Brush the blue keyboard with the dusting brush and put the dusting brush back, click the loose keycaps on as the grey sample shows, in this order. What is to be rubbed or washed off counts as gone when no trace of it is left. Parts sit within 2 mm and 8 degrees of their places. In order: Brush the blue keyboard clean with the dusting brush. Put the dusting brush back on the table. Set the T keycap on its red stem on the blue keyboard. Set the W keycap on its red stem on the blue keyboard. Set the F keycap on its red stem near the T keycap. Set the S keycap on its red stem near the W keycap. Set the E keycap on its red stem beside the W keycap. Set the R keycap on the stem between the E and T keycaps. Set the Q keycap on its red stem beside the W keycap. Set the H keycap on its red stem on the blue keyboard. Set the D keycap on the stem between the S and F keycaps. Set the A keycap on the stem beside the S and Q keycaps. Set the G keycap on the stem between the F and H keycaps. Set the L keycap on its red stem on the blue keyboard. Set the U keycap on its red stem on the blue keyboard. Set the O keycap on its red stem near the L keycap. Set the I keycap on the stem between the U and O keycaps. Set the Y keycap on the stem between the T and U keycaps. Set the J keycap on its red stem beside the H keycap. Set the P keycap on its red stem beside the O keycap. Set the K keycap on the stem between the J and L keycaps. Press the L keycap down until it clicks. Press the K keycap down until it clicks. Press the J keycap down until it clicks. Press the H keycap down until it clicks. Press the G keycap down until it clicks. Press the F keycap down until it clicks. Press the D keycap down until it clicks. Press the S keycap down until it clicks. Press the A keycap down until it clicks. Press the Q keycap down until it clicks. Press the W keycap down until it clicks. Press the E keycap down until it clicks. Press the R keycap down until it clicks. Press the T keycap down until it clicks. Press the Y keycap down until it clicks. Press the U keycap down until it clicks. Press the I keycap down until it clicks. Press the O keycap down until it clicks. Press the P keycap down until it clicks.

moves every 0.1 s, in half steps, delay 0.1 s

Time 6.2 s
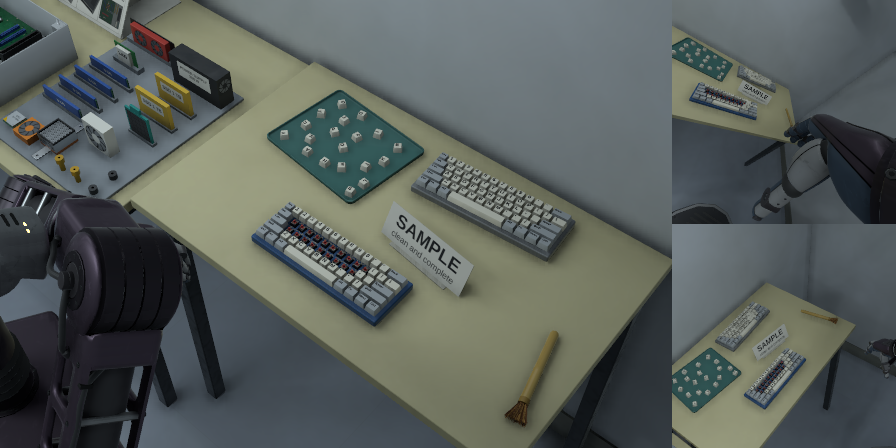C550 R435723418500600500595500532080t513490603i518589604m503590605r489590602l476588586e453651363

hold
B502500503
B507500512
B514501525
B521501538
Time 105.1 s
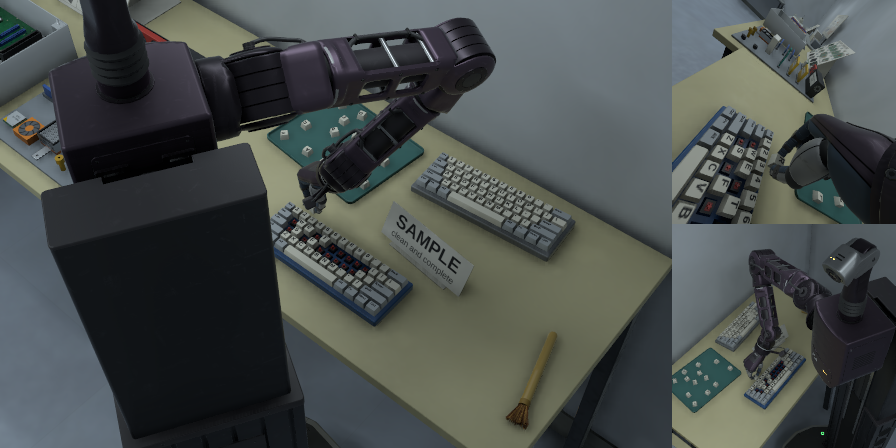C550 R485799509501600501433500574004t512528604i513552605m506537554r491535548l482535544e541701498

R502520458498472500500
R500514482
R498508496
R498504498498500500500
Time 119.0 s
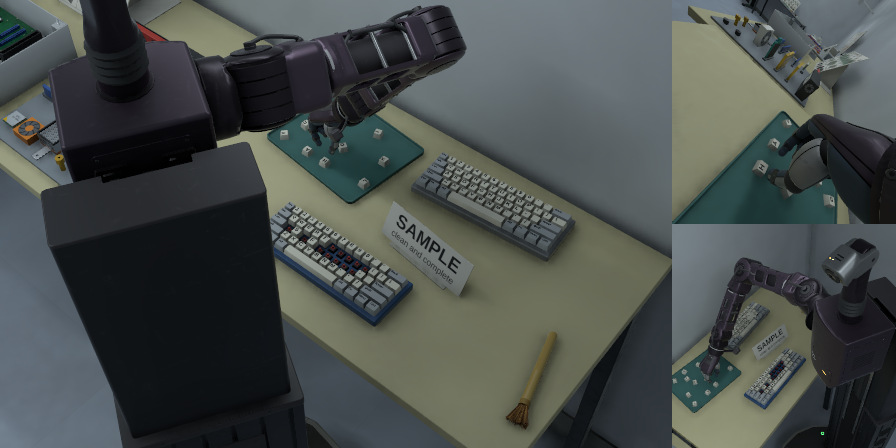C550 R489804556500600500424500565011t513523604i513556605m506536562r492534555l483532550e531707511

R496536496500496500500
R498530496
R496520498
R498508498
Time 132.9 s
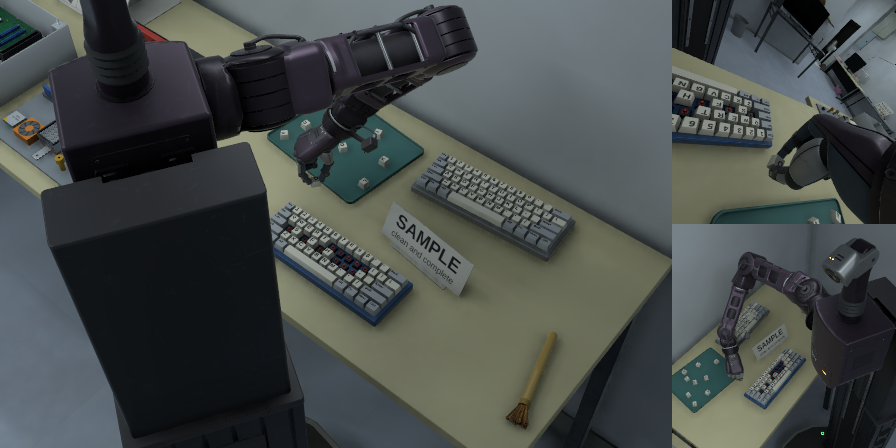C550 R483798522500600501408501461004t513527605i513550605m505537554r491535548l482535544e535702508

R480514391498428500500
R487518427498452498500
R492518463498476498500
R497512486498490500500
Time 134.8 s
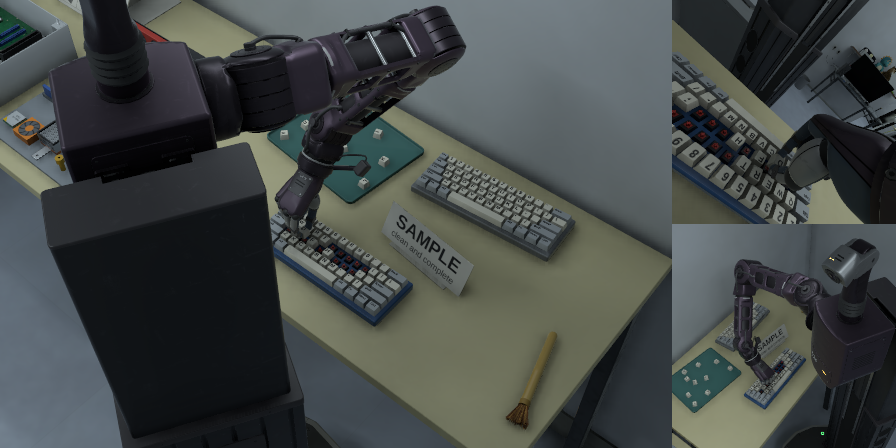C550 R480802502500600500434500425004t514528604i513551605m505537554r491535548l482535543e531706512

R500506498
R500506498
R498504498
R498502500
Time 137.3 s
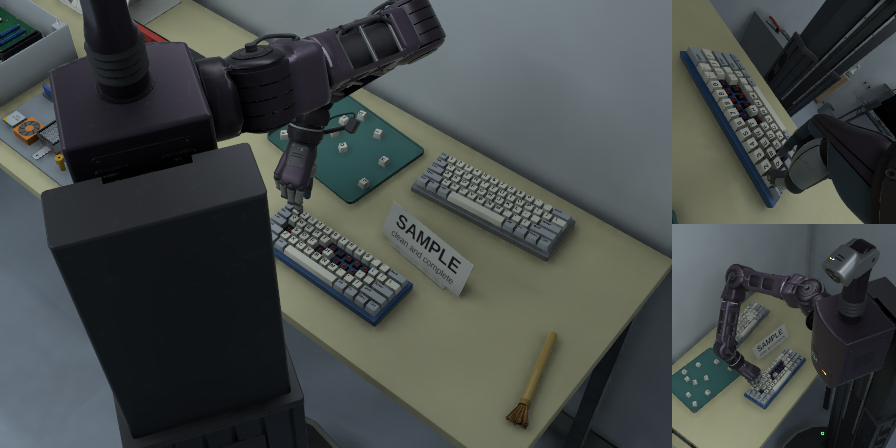C550 R480798519499600501473500404011t513522604i513556606m505536562r492534555l482532549e522706521

R495500621500406498500e388500567
R495500621502406500500e385496559
R495504619502406500500e386498547
R496510605502416498500
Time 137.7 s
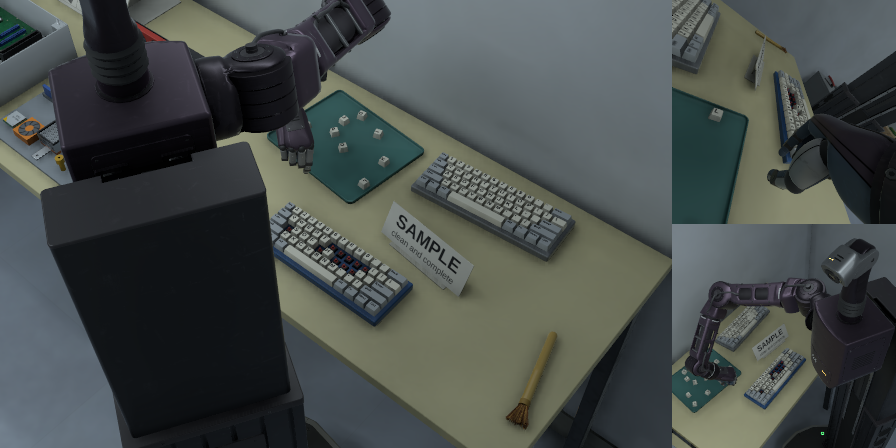C550 R479798543499600500535500406011t513522604i513556606m505537562r492534555l482532550e501706534

R496516585502432498500
R497518555502454498500
R499516530502474500500
R499510510502488500500
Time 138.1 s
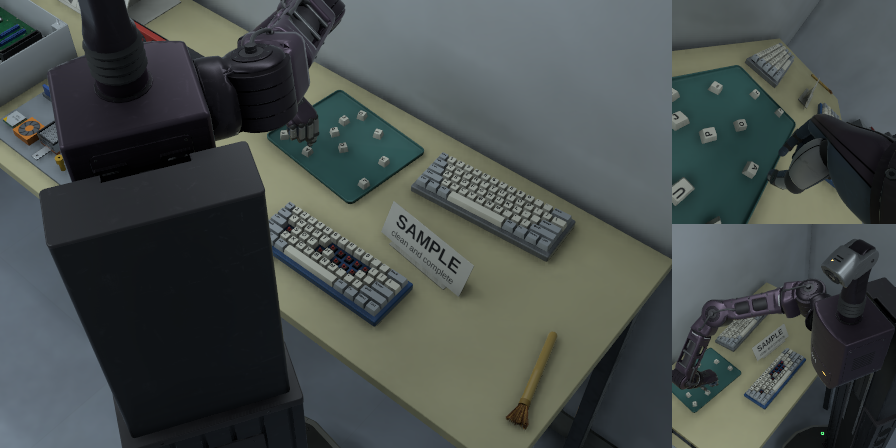C550 R478801561499600499574500433011t513522604i513556606m505537562r492534555l482532550e485710537

hold
hold
R500500498
hold
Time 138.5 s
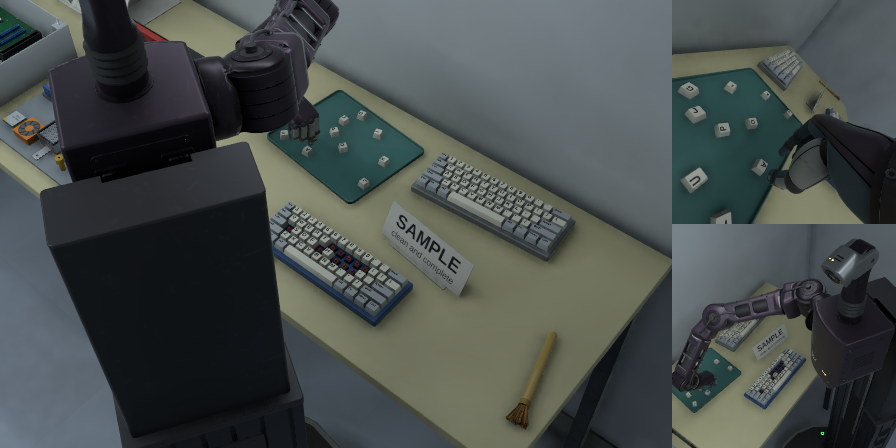C550 R479802562499600500577500437011t513522604i513556606m505537562r492534555l482532550e484711537

R500502498
R500512500502498500500
R502524500
R504534500500496500500
R502536500
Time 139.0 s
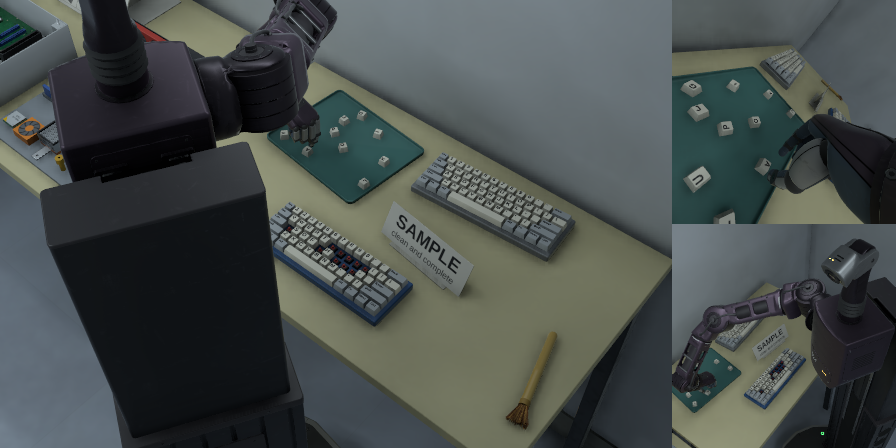C550 R479805563499600500578501437011t513522604i513556606m505537562r492534555l482532550e483713537

R500530500
R500520500
R500510498
hold
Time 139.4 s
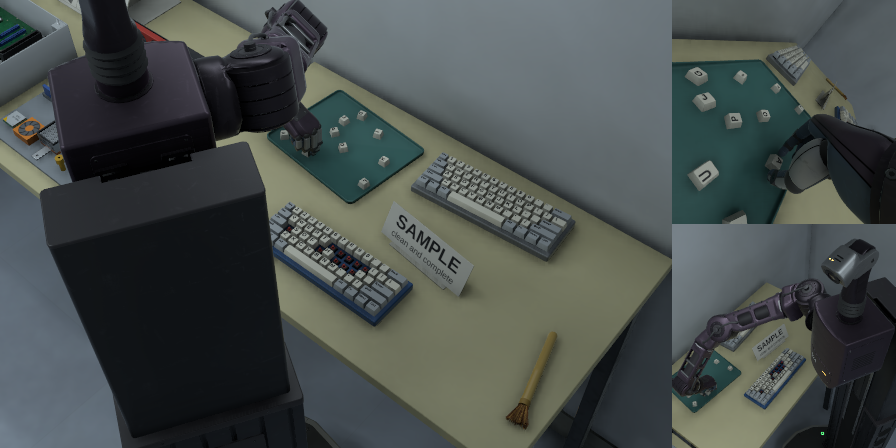C550 R479811563499600500579500438011t513522604i513556606m505537562r492534555l482532550e479719535

hold
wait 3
R500496498
hold
hold
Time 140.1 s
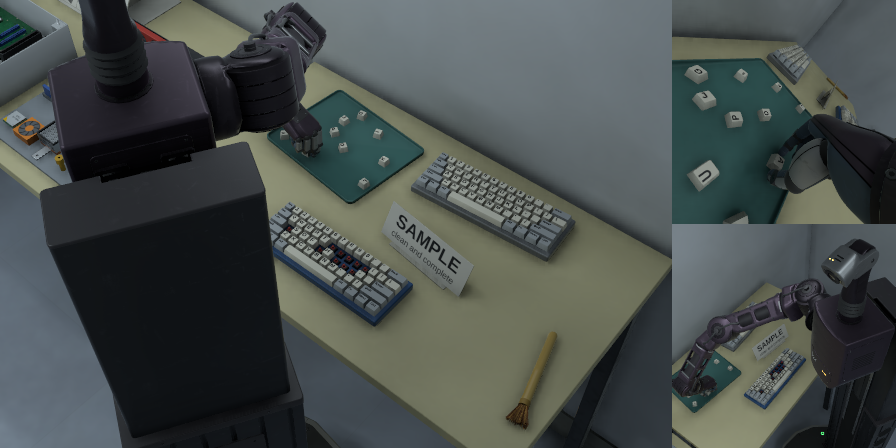C550 R479811563499600500579500438011t513522604i513556606m505537562r492534555l482532550e479719534

hold
Rt500505500i501494500
hold
hold
Ri500496499
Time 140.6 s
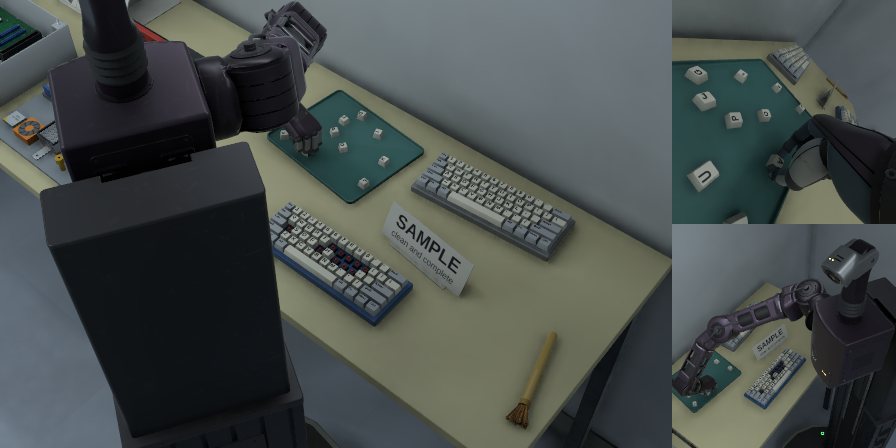C550 R479811563499600500579500438005t513526605i513552606m505537562r492534555l482532550e479719534

Rt501506498i501492497m500500498r500500498l500501499
Rt501507498m500500497l501500498
R500496498t501508498i501493498r500500497l501501498
R500490498m500500497l501500498
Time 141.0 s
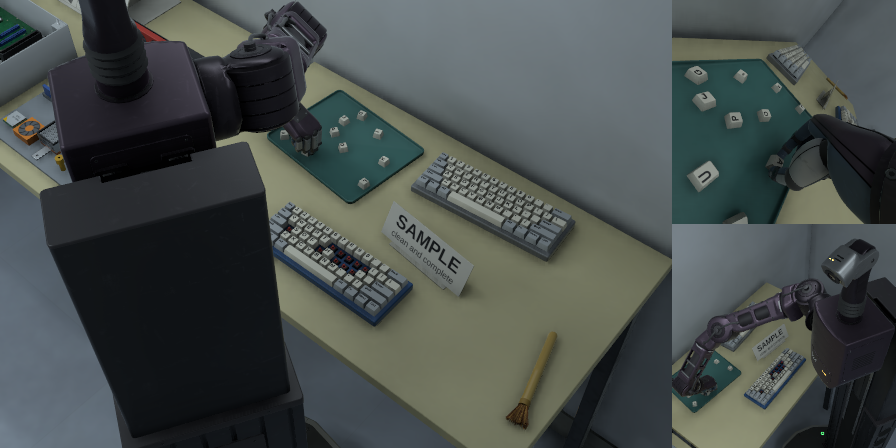C550 R479811563499600500579500438004t513526604i513549605m505537560r492534554l482533548e479719534

R497478494500504500500r500500498l500500498
R497466490500510500500m500500497r500500498l500500498
R496456480500528500500
R497454466500552500500m500500497r500501498l500501499
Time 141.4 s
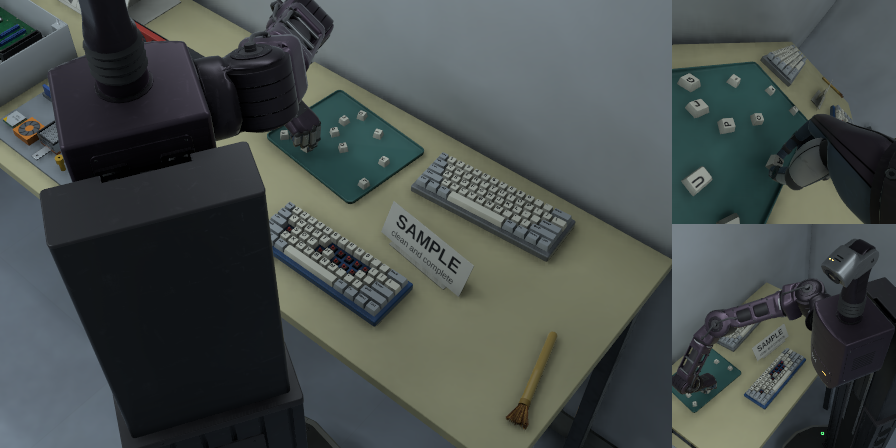C550 R479805561499600500574501432004t513527604i513550605m506537556r492534551l482533545e483714536

R494456454500576500500
R493464446500590500500
R492476440498596500500t500507498r500501499l500501499e569480486
R490486439498598500500e572482479
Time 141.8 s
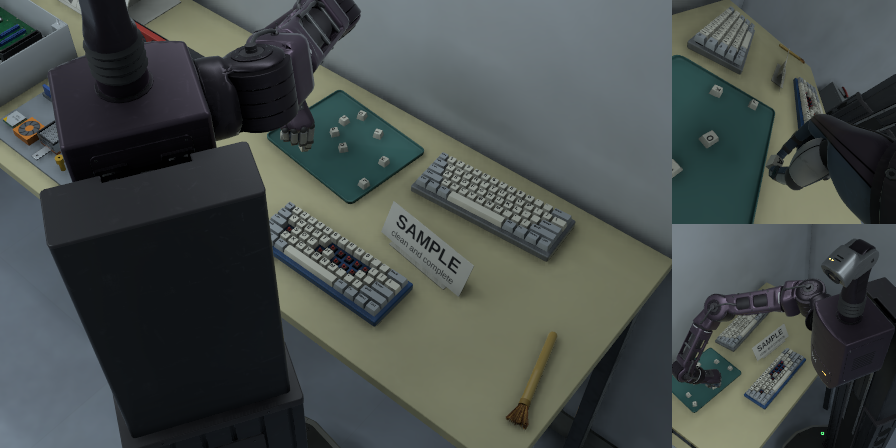C550 R478798552500600501526501403004t513527604i513550605m506537554r492535549l482534545e496708535

R490494439498598500500
R490498439500600502500
R492498438500600502500
R492498440500600502500
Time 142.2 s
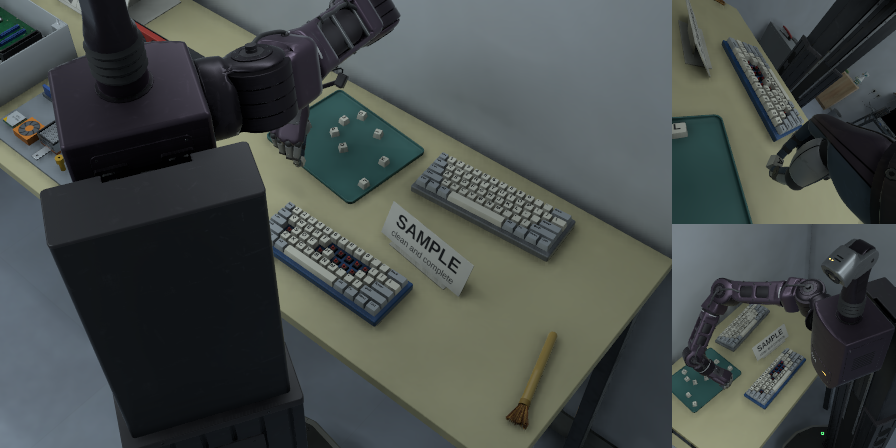C550 R477798540500600501460501408004t512527604i513550605m506537554r492535549l482535544e512706528

R492500438498602502500
R492500440498600502500
R492500440500600500500
R492500440500600500500
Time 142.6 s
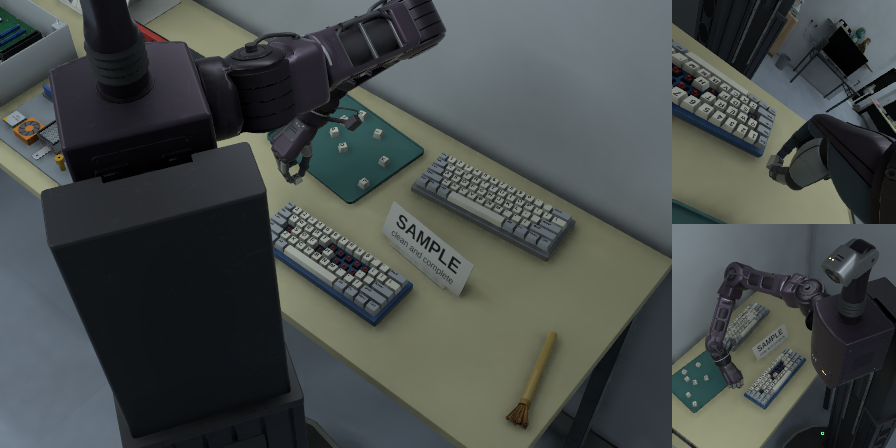C550 R475798529501600500411501454004t512527604i513550605m506537554r492535549l482535544e527703517

R491500443500592500500
R491500451500580502500
R488498459500568504500e504482500
R490498459500568502500e507496491
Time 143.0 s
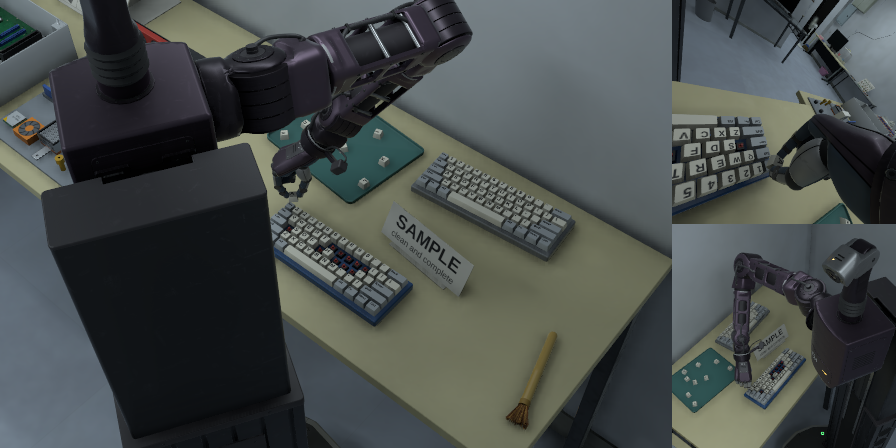C550 R474798520500600500400500504004t512527604i513550605m506537554r492535549l482535544e533700511

R491504451500580500500e518518472
R497510448500582498500e522538458
R496514458502568500500e513546465
R497516472502546498500e504540478
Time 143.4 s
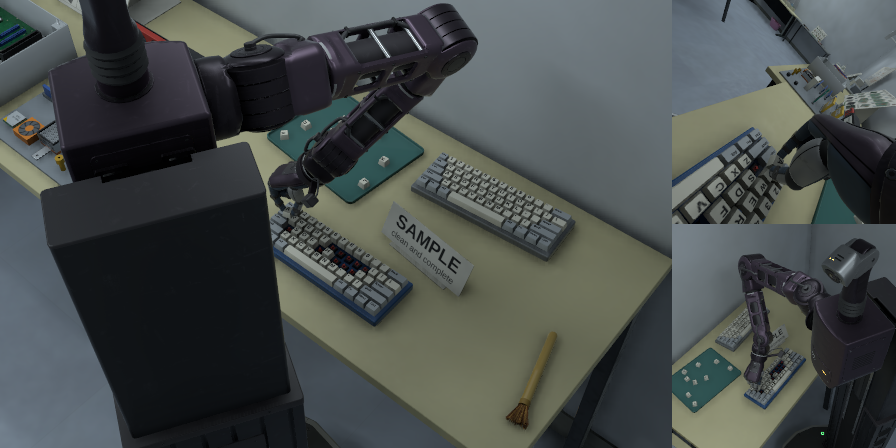C550 R473799511500600499415500553004t512527604i513550605m506537554r492535549l482535544e535702508

R495516486500524500500e499528488
R496510496e499514492
hold
hold
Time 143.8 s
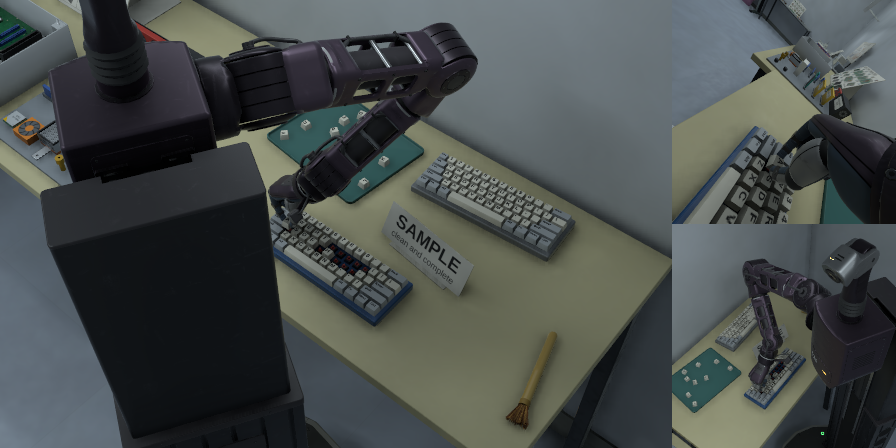C550 R472802508500600499425500566004t512527604i513550605m506537554r492535549l482535544e535708505

hold
R498502502502504500500
R498504504500506500500
R500508504500508500500
R500510504
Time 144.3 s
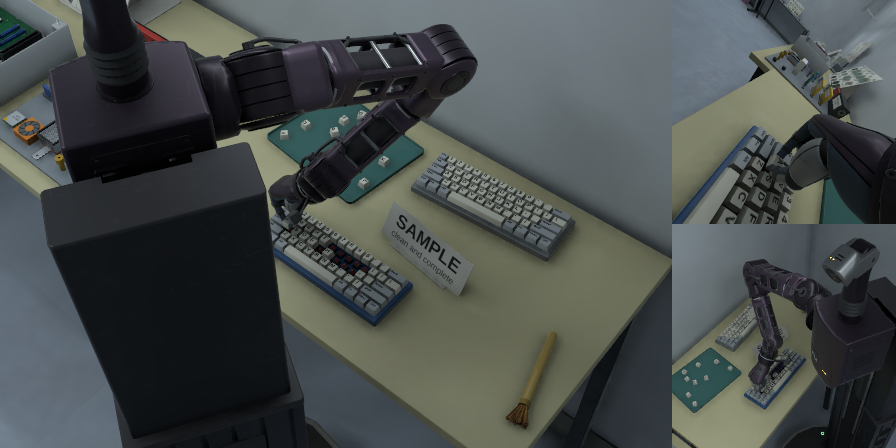C550 R473802508500600500426500567004t512527604i513550605m506537554r492535549l482535544e535709505

R498508502
R496506500500502500500
hold
hold
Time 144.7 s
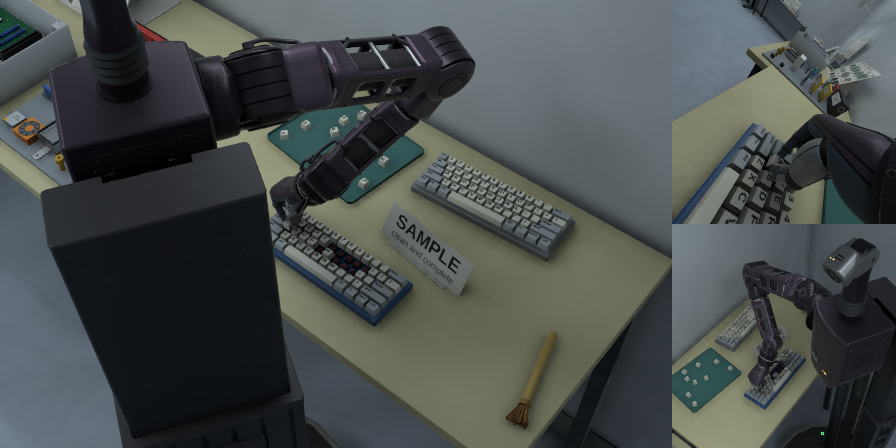C550 R473804509500600500428500569004t512527604i513550605m506537554r492535549l482535544e534710505

hold
hold
hold
R498502500
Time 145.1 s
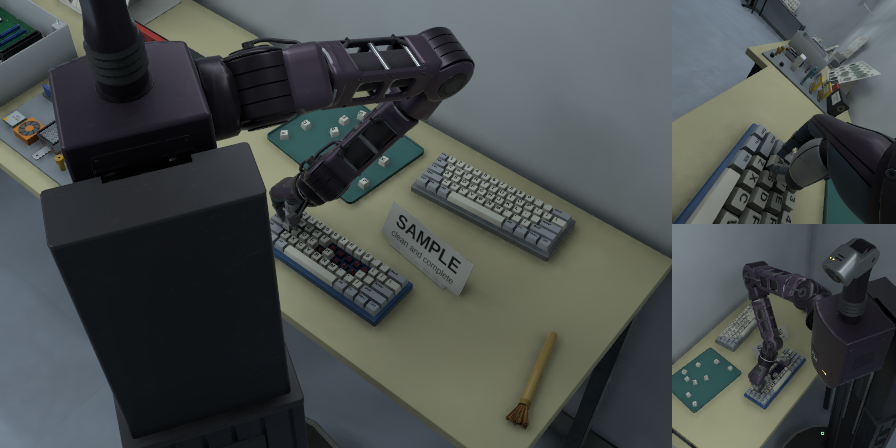C550 R473804509500600500428500569004t512527604i513550605m506537554r492535549l482535544e534710505

hold
hold
Rt502506498i501494498r500500499
Rt500503499i500498499
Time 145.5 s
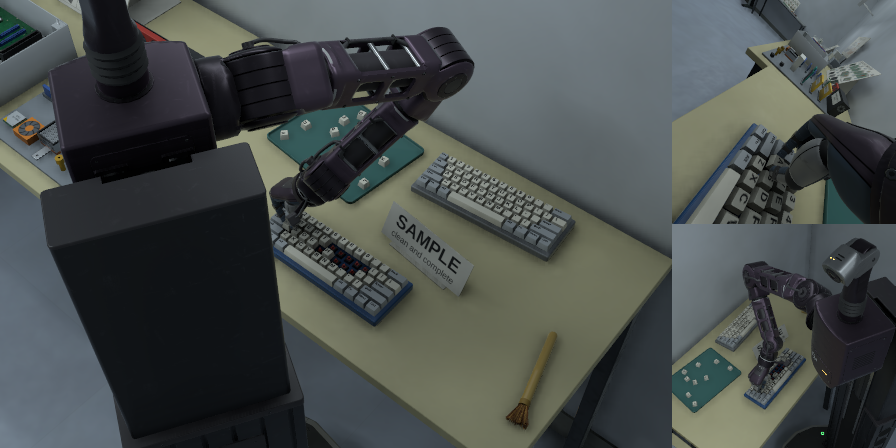C550 R473804509500600500428500569004t512527604i513550605m506537554r492535549l482535544e534710505

Rt500499500i500501500r500500501
Rt500497500i500503500r500500501
Rt500495500i500503500
hold
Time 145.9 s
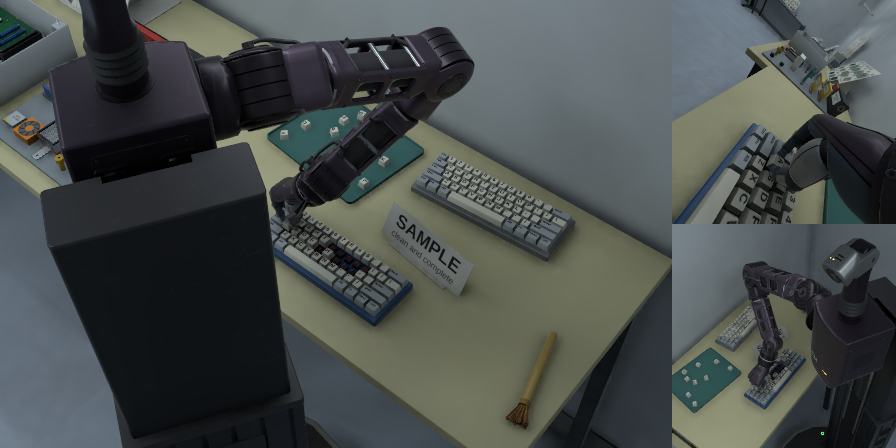C550 R473804509500600500428500569006t512526604i513553605m506537554r492535549l482535544e534710505

hold
Rt500497501i500501500
R500500500t500497501
R500496502
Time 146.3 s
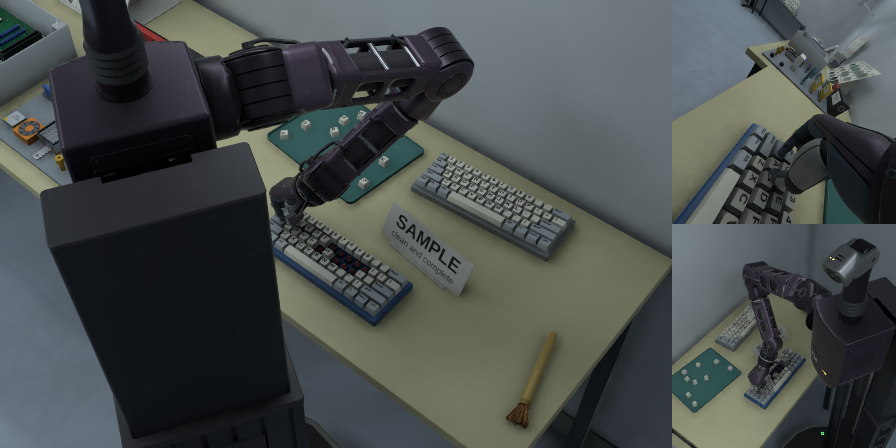C550 R473804509500600500428500569010t512523604i513555605m506537554r492535549l482535544e534710505

R500490504500502498500t500497501
R508480523500510500500t500499500i500501500m500500501l500500501
R518470546500522500500t500501500m500501503r500499502
R533472579500538500500m500500504r500499504l501498503
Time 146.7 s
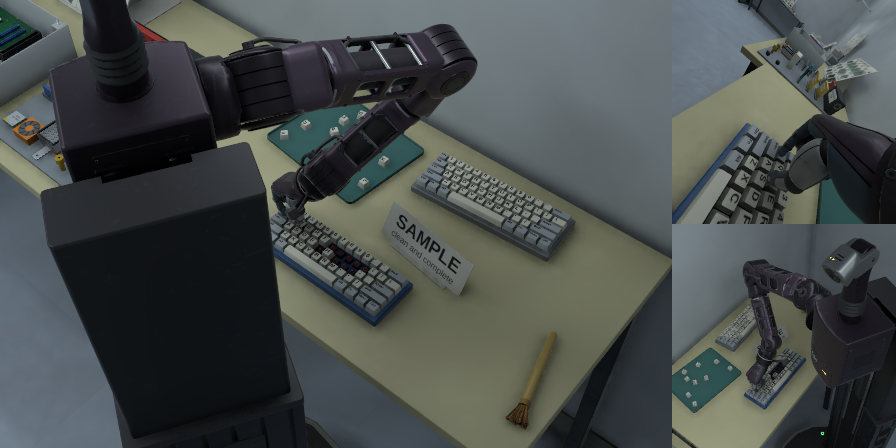C550 R475801514500600500433500574012t512521605i513556605m506537556r492535550l482535545e536707504

R544480604500552500500m500500502r500499504
R552490624500560500500m500500502r500500504l500499502
R557494633502564500500m500500502r500500502l500500501
R556498631502564498500r500500502l500500501e484494528
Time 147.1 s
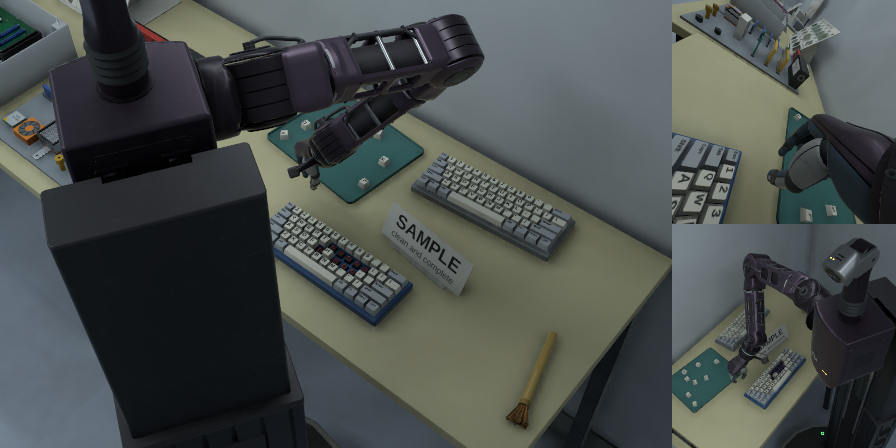C550 R485798536500600499465501594012t512522605i513556605m506537559r492534555l482533547e536703505

R558498631500564498500m500500502l500500501e477496536
R556498631500564500500l500500501
R557498633502564500500m500500502l500500501
R556500631502564498500l500500502
